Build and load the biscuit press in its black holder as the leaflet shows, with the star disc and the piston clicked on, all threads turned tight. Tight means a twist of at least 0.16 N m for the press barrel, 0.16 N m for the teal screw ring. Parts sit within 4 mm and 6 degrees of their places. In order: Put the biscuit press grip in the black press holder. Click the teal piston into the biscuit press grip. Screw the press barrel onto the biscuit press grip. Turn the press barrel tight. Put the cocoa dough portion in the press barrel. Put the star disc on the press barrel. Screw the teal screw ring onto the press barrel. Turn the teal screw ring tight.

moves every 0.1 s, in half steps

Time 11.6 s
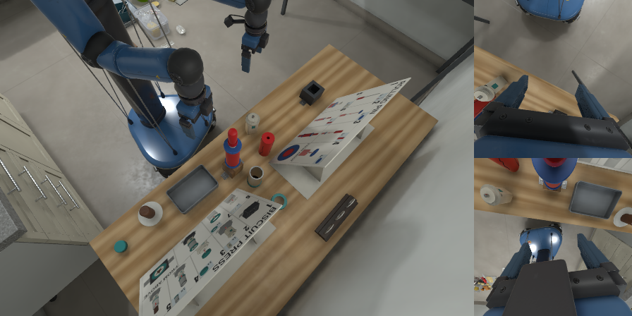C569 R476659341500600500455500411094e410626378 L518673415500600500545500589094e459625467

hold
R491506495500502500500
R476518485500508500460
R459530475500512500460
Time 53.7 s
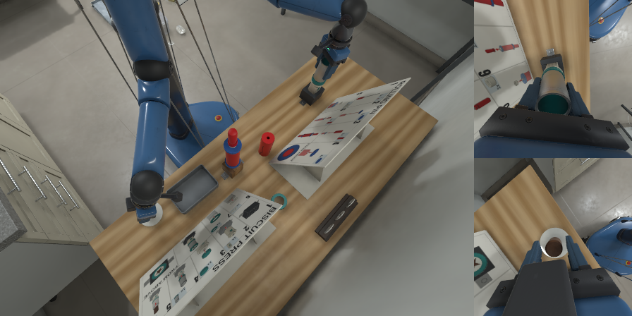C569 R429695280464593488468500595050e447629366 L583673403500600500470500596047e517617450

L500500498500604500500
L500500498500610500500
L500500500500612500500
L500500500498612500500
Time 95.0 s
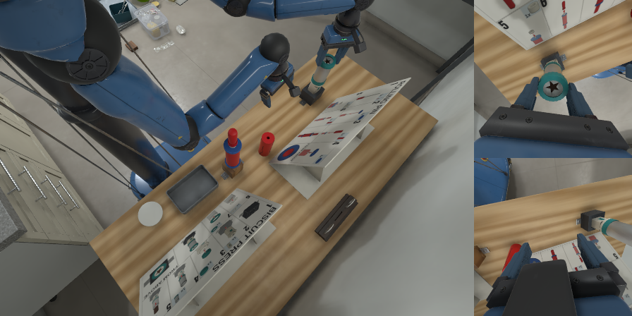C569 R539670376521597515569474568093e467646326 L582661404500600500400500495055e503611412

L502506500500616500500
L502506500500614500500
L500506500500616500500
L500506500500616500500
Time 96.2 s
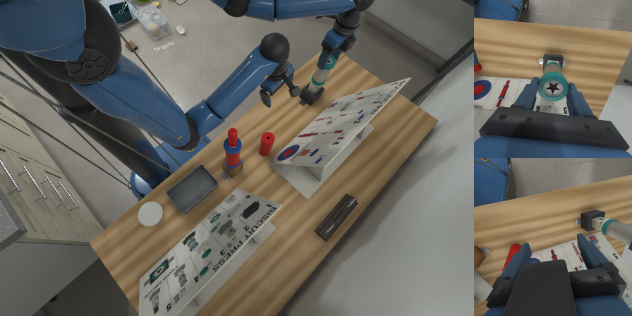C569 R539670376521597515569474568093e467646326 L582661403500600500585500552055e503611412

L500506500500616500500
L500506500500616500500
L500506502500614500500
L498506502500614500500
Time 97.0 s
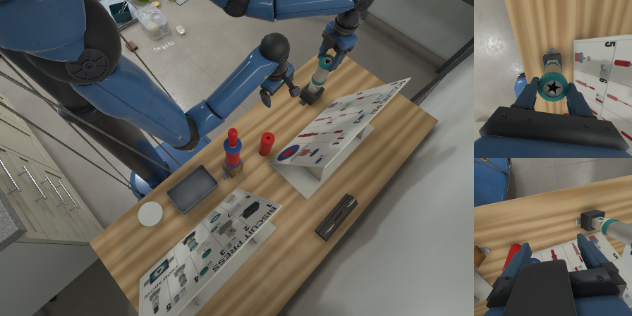C569 R539670376521597515569474568093e467646326 L582662403500600500538500407055e503611412

L500506502500574500511
L500506502500542500500
hold
hold
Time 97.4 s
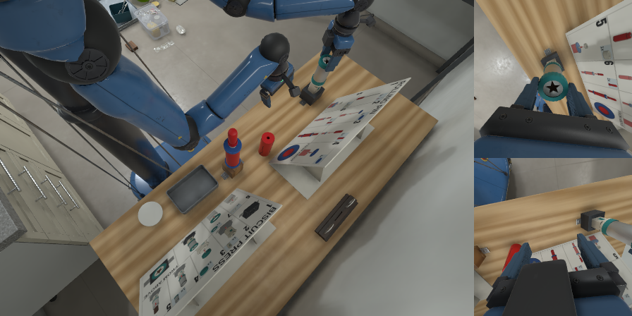C569 R539670376521597515569474568093e467646326 L582662403500600500512500401058e503611412

hold
hold
L500498500500496500500
L498494498500468500500
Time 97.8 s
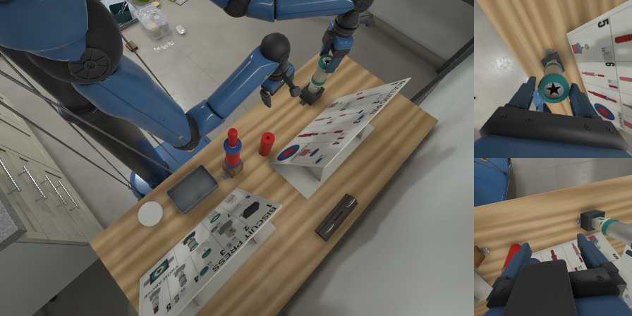C569 R540670376521597515569474568093e467646326 L582663404500600500517500402066e503611412

L498492498500436498500
L500496500500412498500
L500498500500396500500
L500498500500388500500
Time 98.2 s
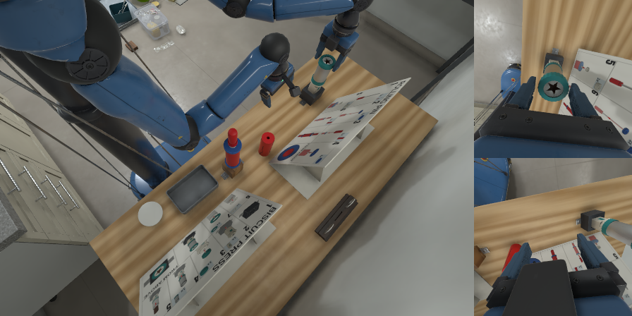C569 R540670376521597515569474568093e467646326 L582662404500600500577500437066e503611412

L502500498500386500500
L500500498500386500500
L500498500500386500500
L500500500500386500500
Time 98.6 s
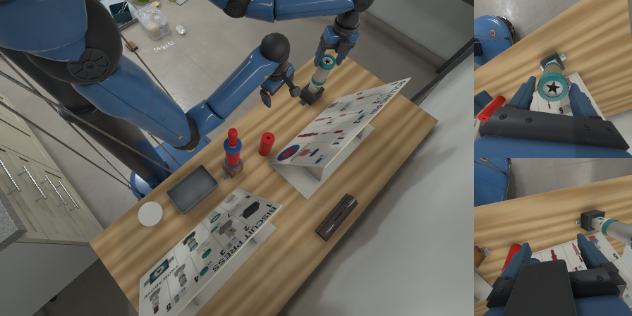C569 R540670376521597515569474568093e467646326 L582662403501600500598499519066e503611412

L500500500500386500500
L500500500500388500500
L500500502500388500500
L500498502498386500500
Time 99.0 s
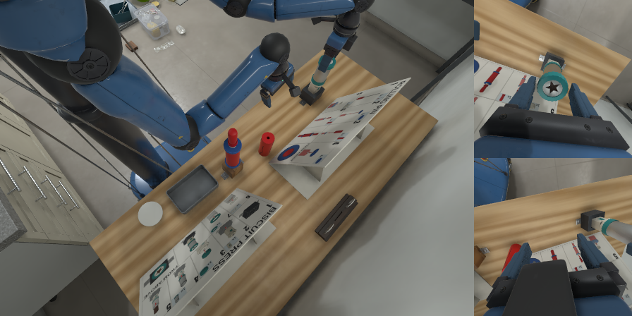C569 R540670376521597515569474568093e467646326 L583662404500600501548499588066e503611412

L500498500498386500500
L498500500500386500500
L498500500500386500500
L500500500500388500500
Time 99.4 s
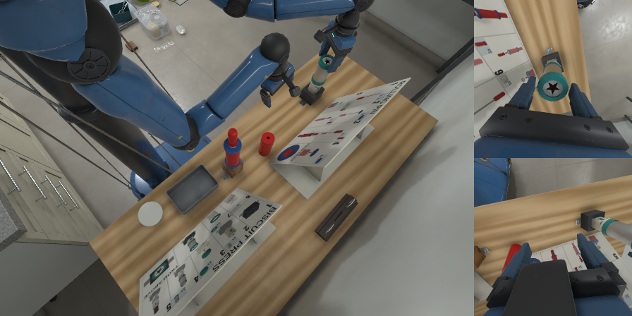C569 R540670376521597515569474568093e467646326 L582662404500600500463500593066e503611412

L500500500500390500500
L500500502500406500500
L498500502500428500485
L500498500500460500500
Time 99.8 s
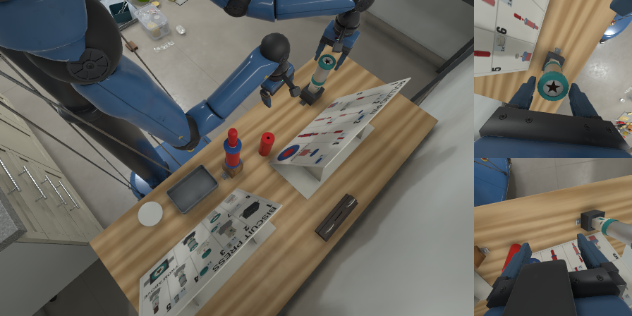C569 R540670376521597515569474568093e467646326 L582662404500600500415500552066e503611412

hold
hold
L498500500
hold
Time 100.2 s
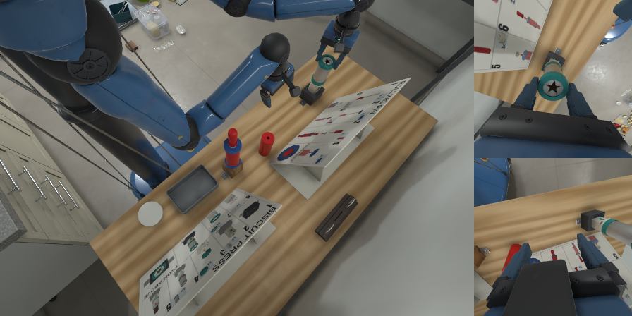C569 R540670376521597515569474568093e467646326 L582662404500600500414500551056e503611412

hold
L500500500500500500493
L500500500500500500504
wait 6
L500500500500530500500
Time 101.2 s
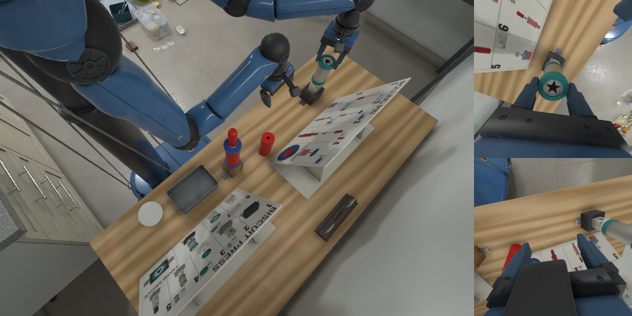C569 R540670376521597515569474568093e467646326 L582662404500600500414500551056e503611412

L500500500500564500500
L500500500500588500500
L500500500500604500500
L498500500500610500500
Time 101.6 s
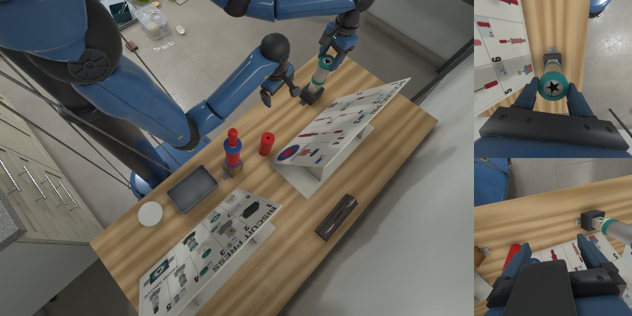C569 R540670376521597515569474568093e467646326 L583662404500600500461500592056e503611412

L498500500500612500500
L498500500500612500500
L498500500502610500500
L498500500502610500500
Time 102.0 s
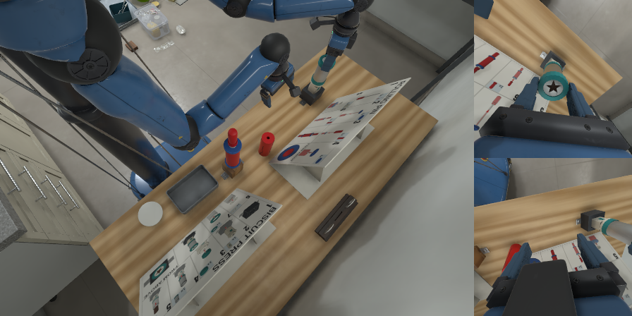C569 R540670376521597515569474568093e467646326 L582662403501600500544500590056e503611412

L500500500502612502500
L500500502502612500500
L498502502500612500500
L500502502500610500500
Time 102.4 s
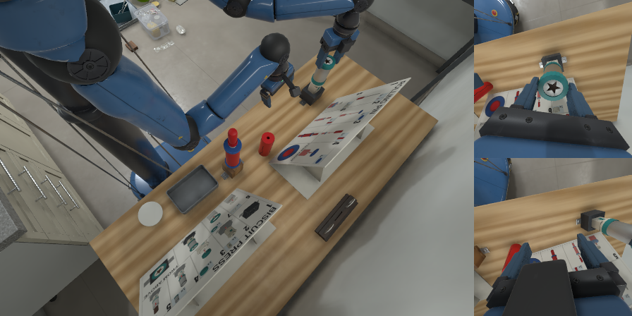C569 R540670376521597515569474568093e467646326 L582662403500600500597500524056e503611412

R500500500 L500502500502610500500
L500502500502612500500
L500502502500608500500
L500502502500590500500
